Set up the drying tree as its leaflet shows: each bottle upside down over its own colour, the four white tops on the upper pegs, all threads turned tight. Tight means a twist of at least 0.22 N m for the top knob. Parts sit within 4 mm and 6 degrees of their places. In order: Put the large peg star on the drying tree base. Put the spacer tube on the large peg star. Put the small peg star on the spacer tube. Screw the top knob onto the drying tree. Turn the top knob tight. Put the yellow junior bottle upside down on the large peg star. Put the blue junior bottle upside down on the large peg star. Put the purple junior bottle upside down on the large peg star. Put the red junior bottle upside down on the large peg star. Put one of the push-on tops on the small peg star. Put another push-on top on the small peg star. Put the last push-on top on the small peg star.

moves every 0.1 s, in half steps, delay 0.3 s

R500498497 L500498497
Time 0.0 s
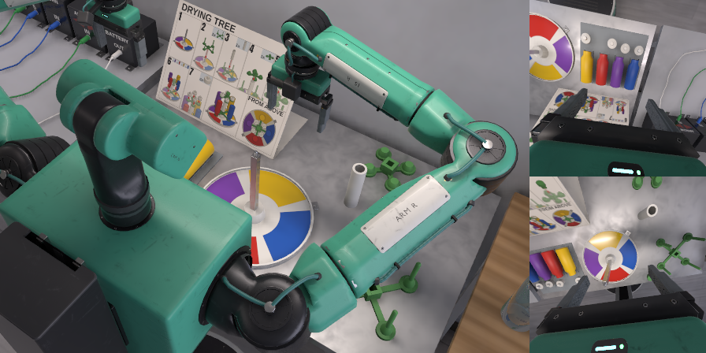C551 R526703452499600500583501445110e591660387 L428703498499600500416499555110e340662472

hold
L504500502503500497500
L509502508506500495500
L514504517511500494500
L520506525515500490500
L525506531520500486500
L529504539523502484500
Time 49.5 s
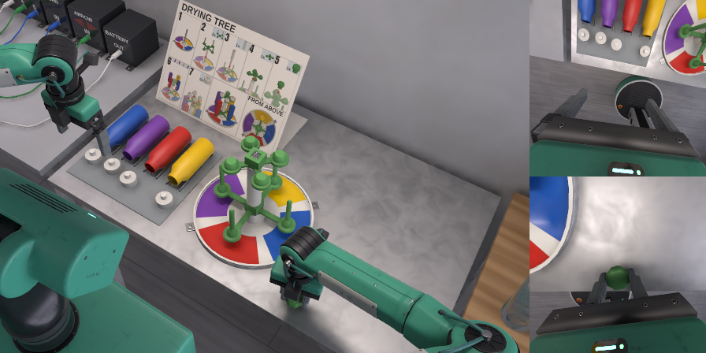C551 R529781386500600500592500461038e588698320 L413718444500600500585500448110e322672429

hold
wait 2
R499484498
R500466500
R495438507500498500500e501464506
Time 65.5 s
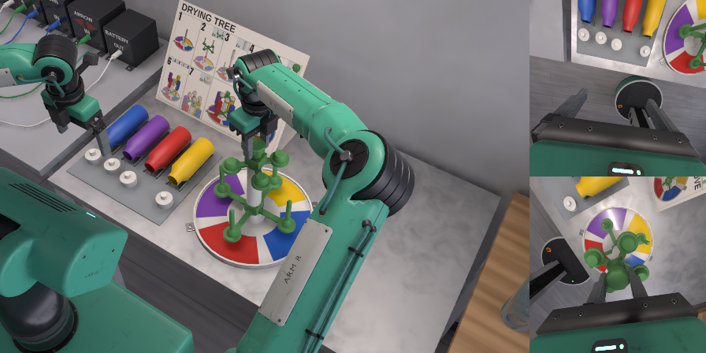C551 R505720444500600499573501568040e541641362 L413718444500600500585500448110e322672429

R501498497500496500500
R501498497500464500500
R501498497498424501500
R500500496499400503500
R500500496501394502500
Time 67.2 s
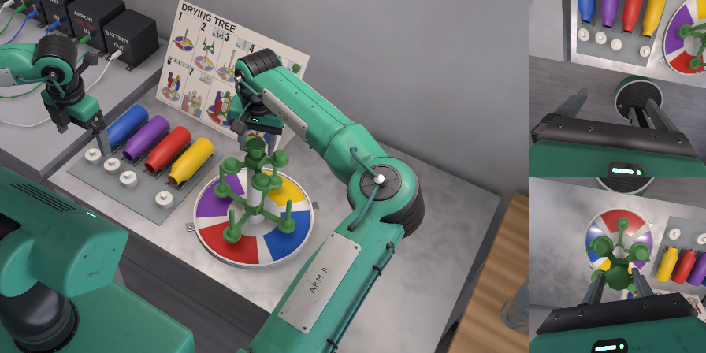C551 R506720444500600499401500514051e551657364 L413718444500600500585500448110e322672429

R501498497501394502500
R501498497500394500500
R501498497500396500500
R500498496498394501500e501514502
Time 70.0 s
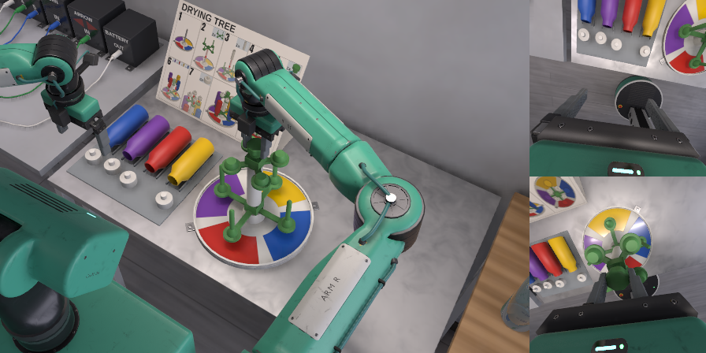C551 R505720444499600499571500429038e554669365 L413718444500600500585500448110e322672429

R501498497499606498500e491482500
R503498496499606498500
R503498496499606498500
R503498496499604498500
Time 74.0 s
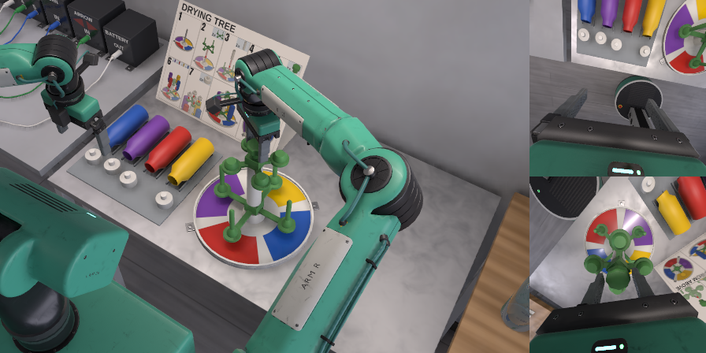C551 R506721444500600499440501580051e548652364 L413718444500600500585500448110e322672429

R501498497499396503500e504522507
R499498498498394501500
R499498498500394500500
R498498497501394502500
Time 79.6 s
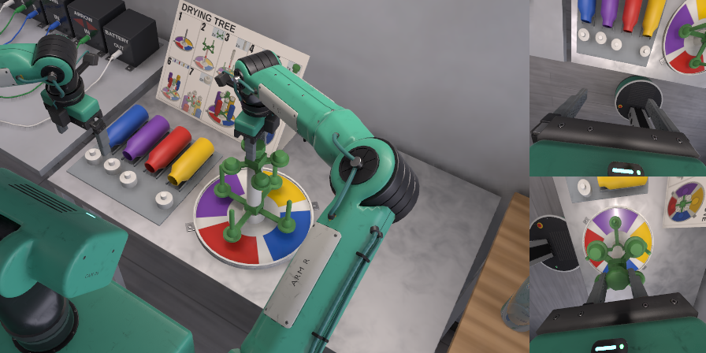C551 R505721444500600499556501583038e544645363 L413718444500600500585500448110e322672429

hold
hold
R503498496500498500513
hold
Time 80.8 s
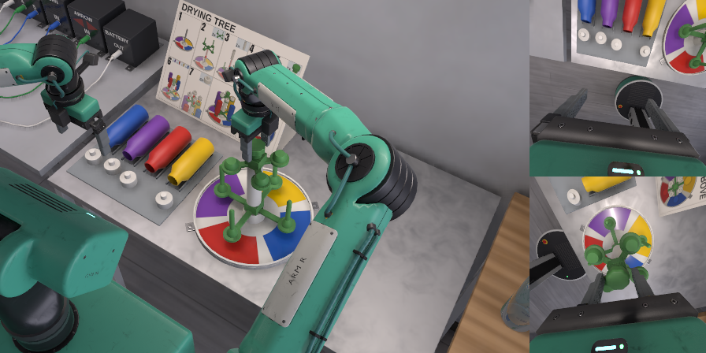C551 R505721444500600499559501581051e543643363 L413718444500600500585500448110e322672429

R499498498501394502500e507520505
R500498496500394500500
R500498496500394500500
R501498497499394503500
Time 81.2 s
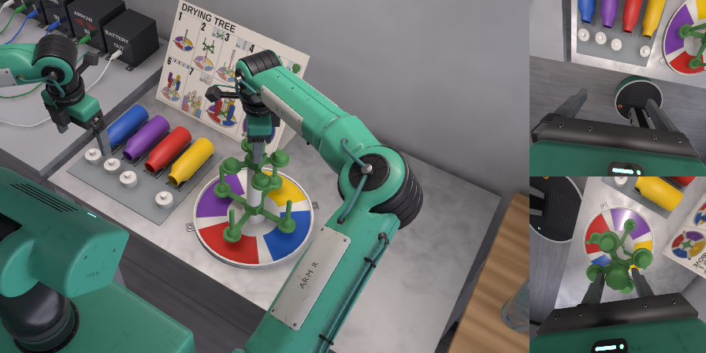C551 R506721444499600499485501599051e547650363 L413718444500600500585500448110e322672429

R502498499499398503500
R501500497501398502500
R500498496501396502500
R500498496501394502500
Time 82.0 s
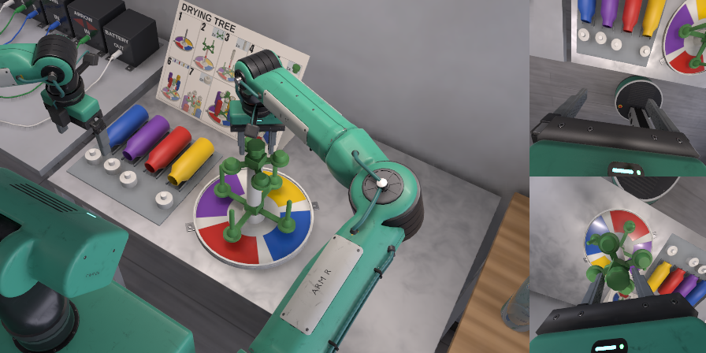C551 R506721444500600499401500485051e551659364 L413718444500600500585500448110e322672429

R501498497501396502500
R500496496501394502500
R500498496501396502500
R501500497500430500500
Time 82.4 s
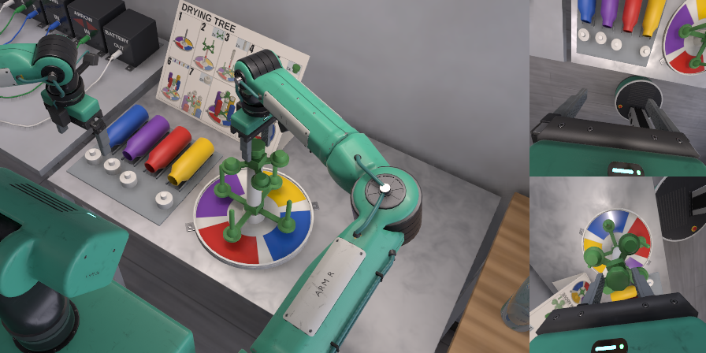C551 R506721445500600499440499420051e552663365 L413718444500600500585500448110e322672429

R501498497500472500500
hold
R501498497500500500460
R501498497500500500460
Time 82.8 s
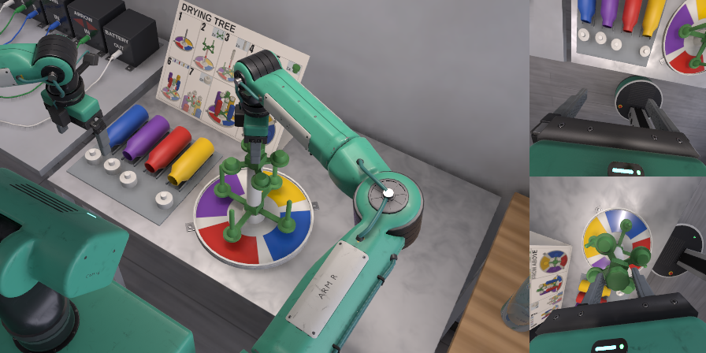C551 R505721444500600499497499400051e553666365 L413718444500600500585500448110e322672429

R501498497500502500460
R501498497500502500490
R501498497500502500490
R501498497500532500490
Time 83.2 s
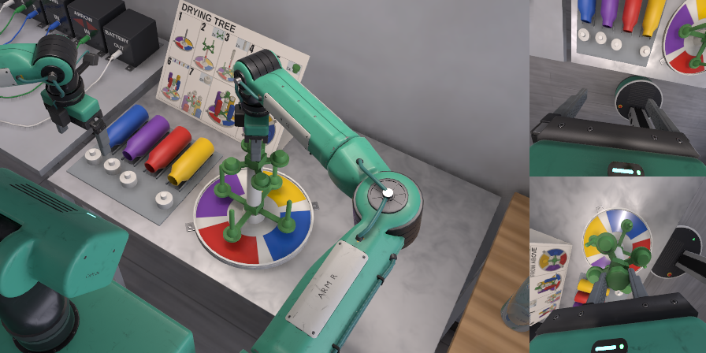C551 R505721444500600499497499400038e553666365 L413718444500600500585500448110e322672429

R501498497500574500500
R503498496500596500500
R503498496501600497500e493482499
R503498496501598497500
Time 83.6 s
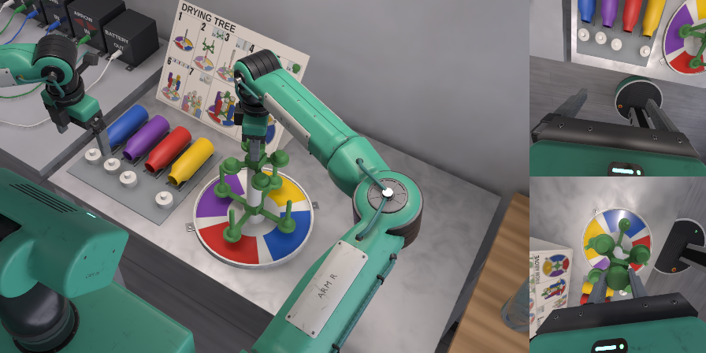C551 R505721444500600499480499402038e553666365 L413718444500600500585500448110e322672429

R503498496501598497500
R503498496501600497500
R503498496501600497500e489480501
R503498496500600496500
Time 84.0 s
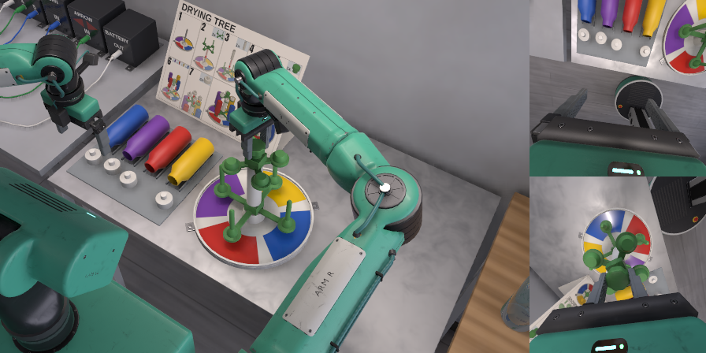C551 R505721444499600499414498448038e552662365 L413718444500600500585500448110e322672429

R503498496500600496500
R503498496500600496500
R503498496500600496500
R503498496499600494500
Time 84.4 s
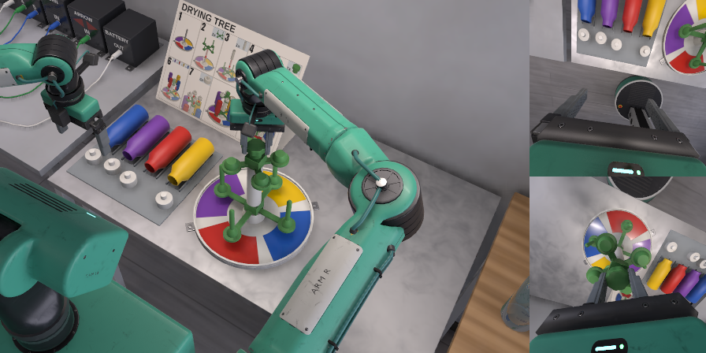C551 R505721444498600499401498512038e551659364 L413718444500600500585500448110e322672429

R503498496499600494500e480476505
R503498496498600497500
R503498496498600497500
R503498496498588497500
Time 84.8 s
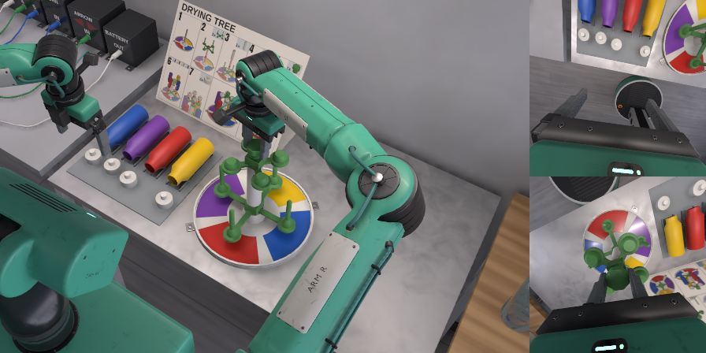C551 R505721445498600500435499576038e550655363 L413718444500600500585500448110e322672429

R503498496496572497500e480482505
R503498496497554499500
R503498496497538499500
R503498496497522499500
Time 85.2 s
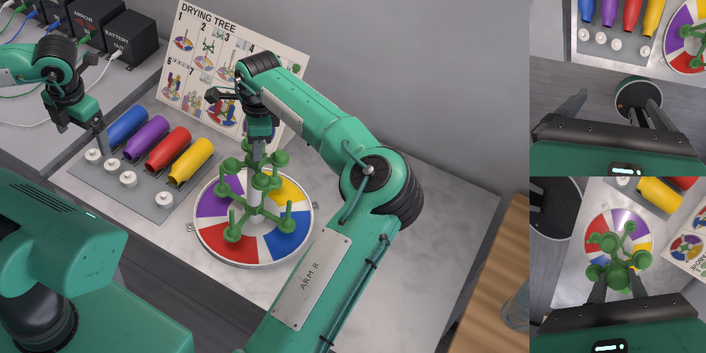C551 R505721445499600500497500600038e548650363 L413718444500600500585500448110e322672429

hold
hold
R503498496497514499500
R503498496499526498500
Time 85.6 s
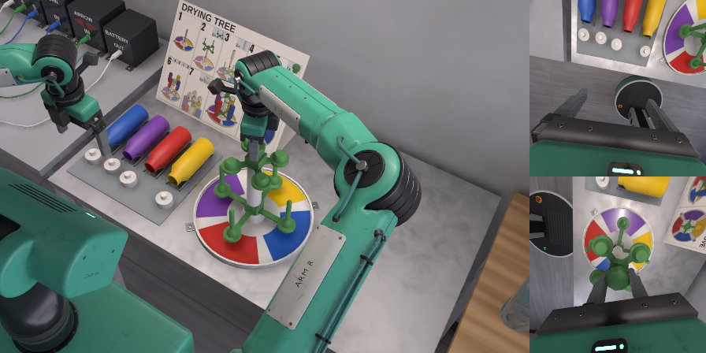C551 R505721445499600499521501598038e546647363 L413718444500600500585500448110e322672429

R503498496500526500500
R503498496498522501500
hold
hold
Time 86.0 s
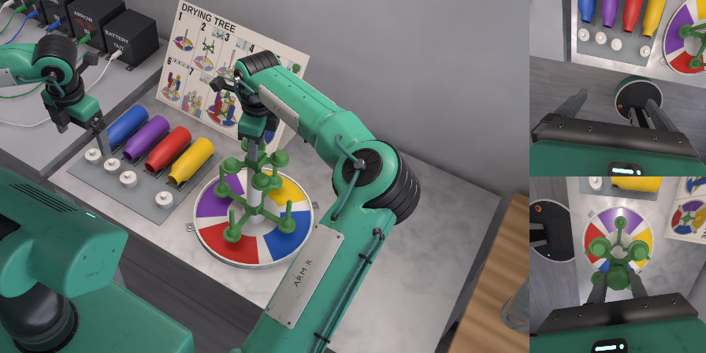C551 R505721444500600499532501595038e545646363 L413718444500600500585500448110e322672429

R503498496500502500500
hold
hold
R503498496500502500522
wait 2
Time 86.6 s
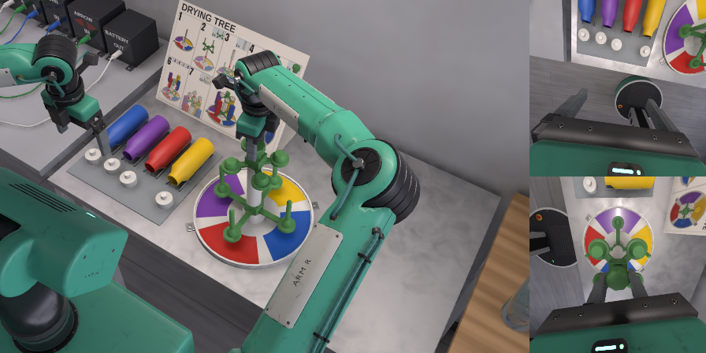C551 R505721444499600499539501592038e545646363 L413718444500600500585500448110e322672429

hold
hold
hold
hold
hold
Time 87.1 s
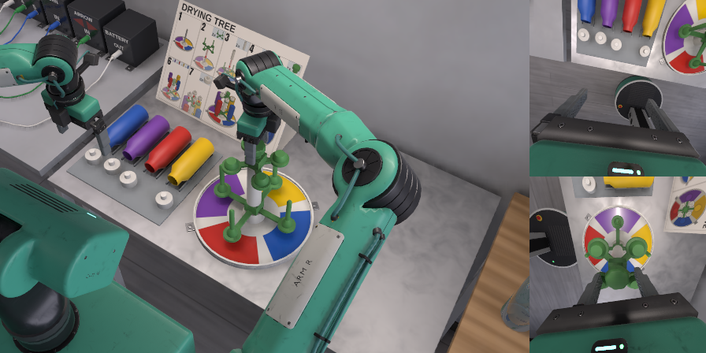C551 R506721444499600499540501592060e545646363 L413718444500600500585500448110e322672429

R501484497 L509506504498500501460
R501468497 L519514513498500501460
R503450494 L534530524497500502460
R512442484 L548542533496500505500
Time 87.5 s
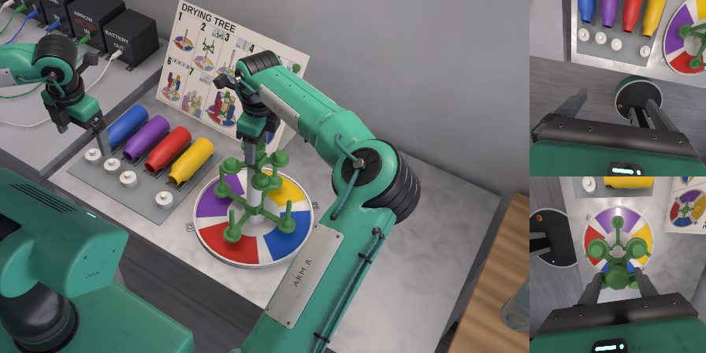C551 R506721444499600499540501592060e545646363 L413718444500600500585500448110e322672429

R534450462 L560552542494500506500
R553470436 L565556546493500504461e579482547
R568482421 L568558547493500504500
R571490414 L567556545493502504500
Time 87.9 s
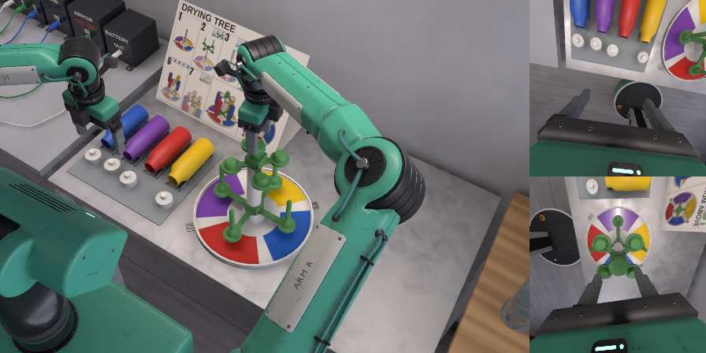C551 R507710443499600499540501592060e545642360 L421726451498600496585500448089e329669435

R572494411 L565558546493502504500
R572494411 L564558549493500504500
R574494412 L565558551493500504500
R574494412 L564556549493500504500
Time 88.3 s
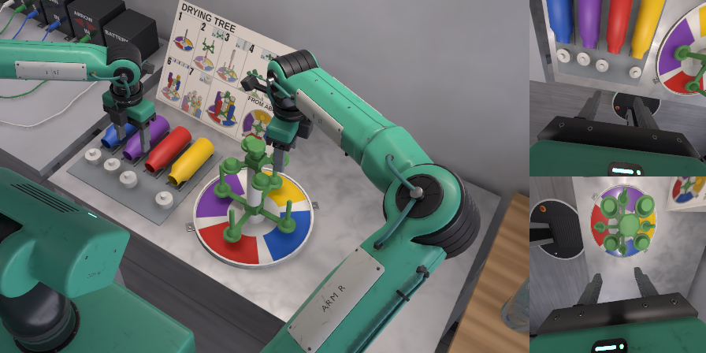C551 R522707426499600500540500592060e558637345 L435739462494599490585500447061e347667445

R573494410e542504412 L565556546493500504500
R572494411 L565556546493500504500
R571492414 L558550541495500503500
R573494413 L547544535497500502500e583528508
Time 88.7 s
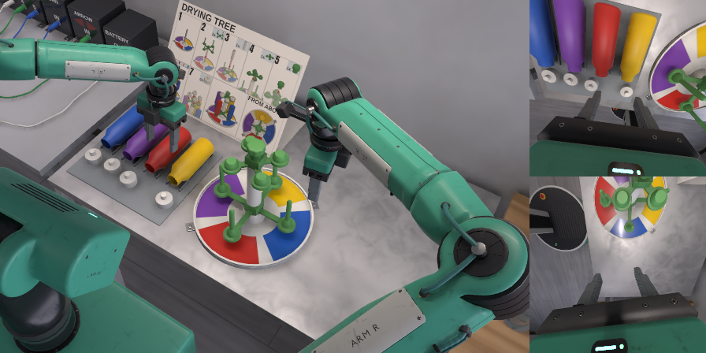C551 R538706408499600500540500592060e571637325 L449752473490598483585500447061e366672453

R573494410 L534532527497500502500e566522504
R572492411 L523520517e547518501
R569492415499500498500 L514510508500500500500e531516501
R562494423 L507506505
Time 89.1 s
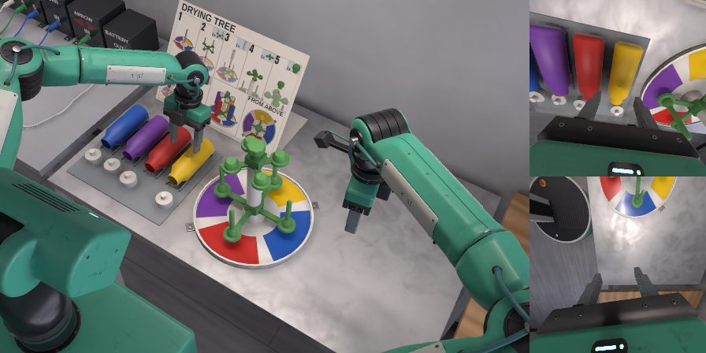C551 R553705390499600500540500592060e579640304 L461763482487597479585500447061e385678456

R545494445 L503502505500500500500
R529496465 L502502503
R513498486
R503498496
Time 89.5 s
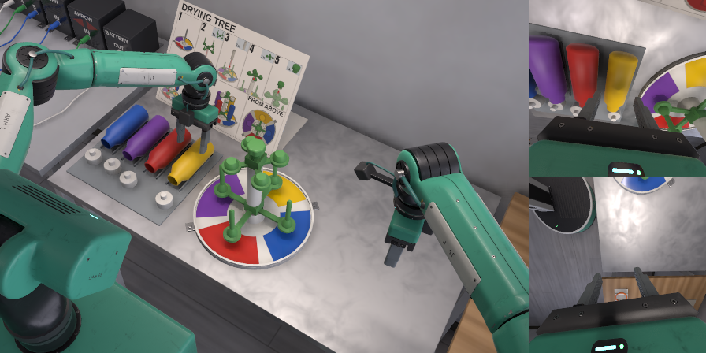C551 R568705373499600500540500592060e584647283 L464765484486597478585500447061e392681456

hold
hold
hold
hold
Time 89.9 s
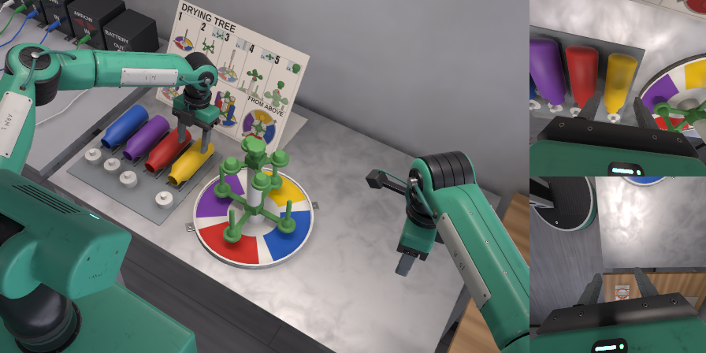C551 R571704370500600500540500592060e585650278 L464765484486597478585500447061e393681456

hold
R496498500 L496498500
hold
R496498500
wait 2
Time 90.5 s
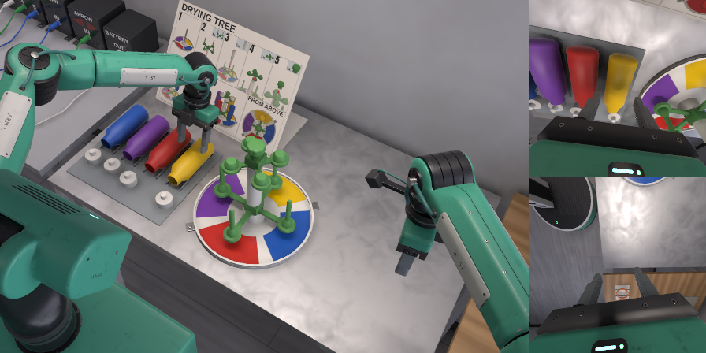C551 R570704370500600500540500592060e584649278 L464765485486597478585500447061e392681456

L497514499
L497530499500502500500
L497552499
L500564500
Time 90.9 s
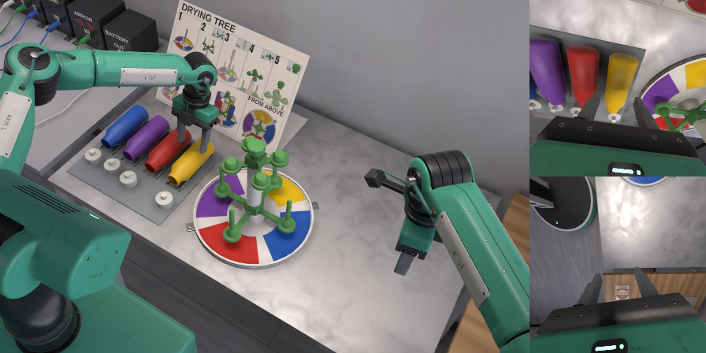C551 R570704370500600500540500592060e584649278 L464765485486597478585500447061e392681456

L499558498
L499540498
L497518499
hold
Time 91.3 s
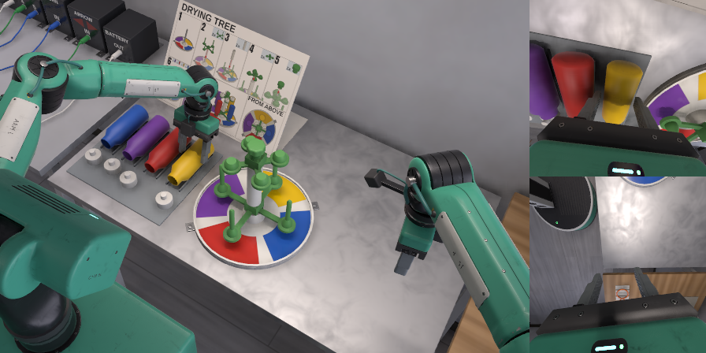C551 R570704370500600500540500592060e584649278 L464779485486596478584500446061e395689456

hold
L499498498500500500460
L499498498500500500460
L497498499500500500460
L497498499500500500490
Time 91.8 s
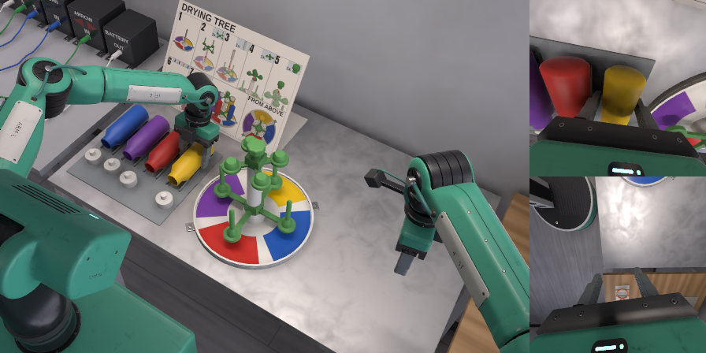C551 R570704370500600500540500592060e584649278 L464781485486597478584500446061e395690456

L497498499500500500490
L499500498500500500490
hold
hold
L497498499
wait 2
L497484499
L497468499
L499446498
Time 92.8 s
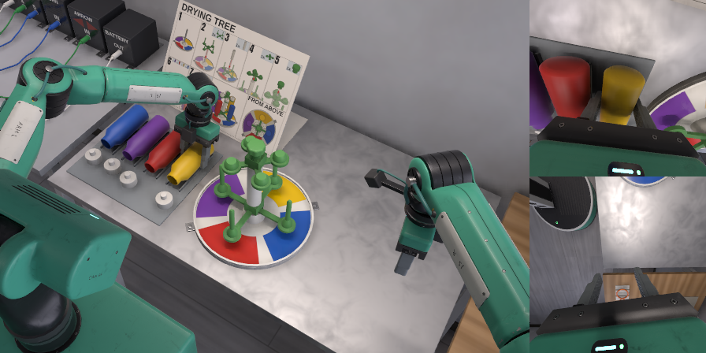C551 R570704370500600500540500592060e584649278 L464781485486596478584500446055e396690456

L503430498501502497500
L515430498500508488500
L529440498500516479500
L537450497499520473500
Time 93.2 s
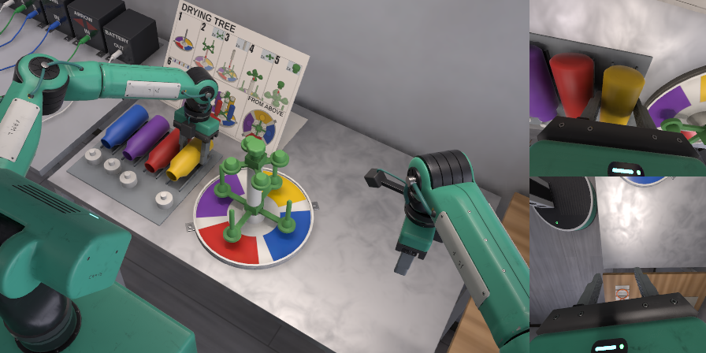C551 R570704370500600500540500592060e584649278 L464773485486597478584500446055e393685456

L543456499499520470500
L545460498500522468500
L546460497500522468500e496502500
L545462498500522468500e497500499
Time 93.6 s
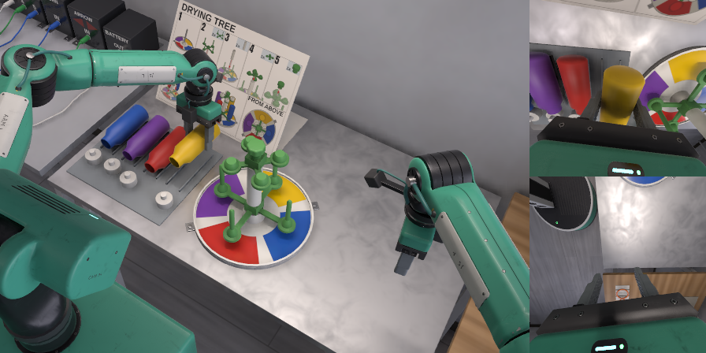C551 R570704370500600500540500592060e584649278 L470761485499598479576487437055e390682456

L544462496500522468500e500504500
L544460496500522468500e501516502
L544458496500522468500e506520503
L544460496500520468500e504516500
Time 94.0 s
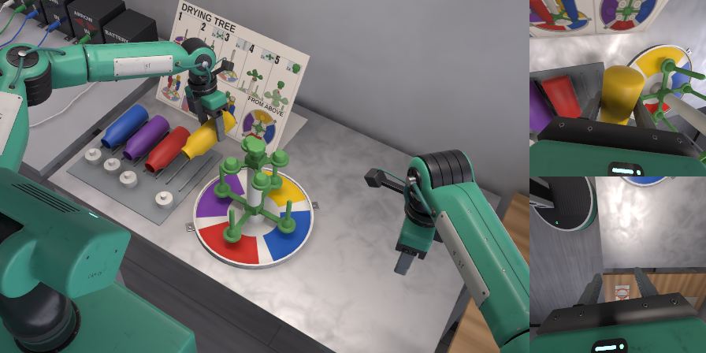C551 R570704370500600500540500592060e585649278 L480754484516596478562473426055e388682456

Re497500504 L544464496501520469500
L544458496501522469500
L543456494498522469500
L541460495498522469500
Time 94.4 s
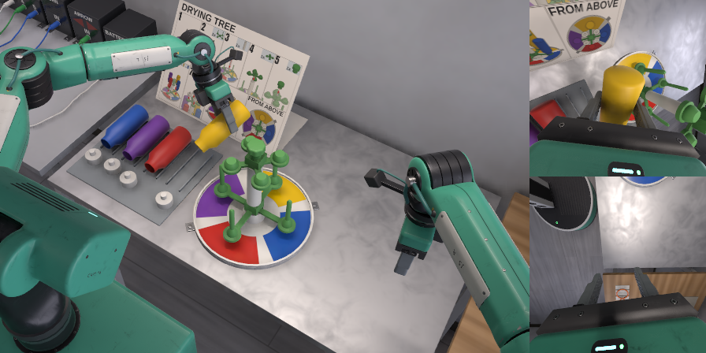C551 R570705370500600500540500592060e585649278 L490746484534590473541460418055e388684456

L543460494500522468500
L542460493500522468500
L540462494500520468500
L537462493500520468500
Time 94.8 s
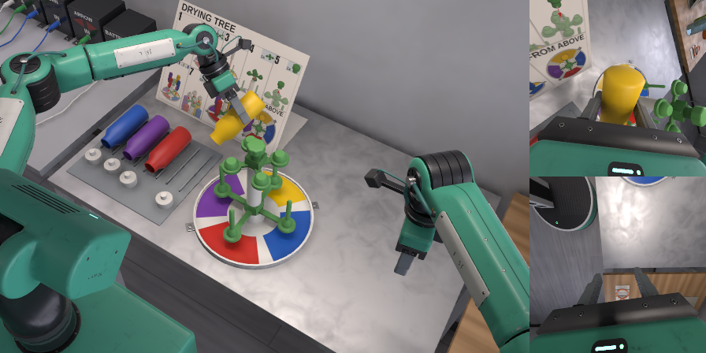C551 R570704370500600500540500592060e584648278 L499737483548581466517453413055e391688456

L535466489500522468500
L534468488499522470500
L532470484498522469500
L530472483500522468500
